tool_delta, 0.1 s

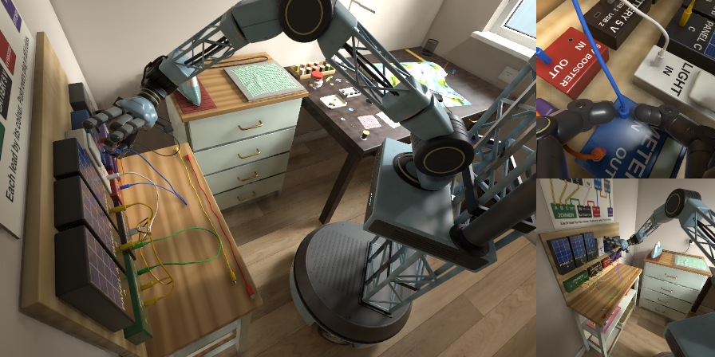R -368 519 511, -33 35 -88, 24 -87 -44, 20, tips 0 -24 158, 30 124 157, 0 20 160, -30 125 157. Base. Camera 1519, 8 75 66, 99 -10 0

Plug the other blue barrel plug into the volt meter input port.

R501499500502496499498t500501500i500500500m500500500r500500500 B500500500
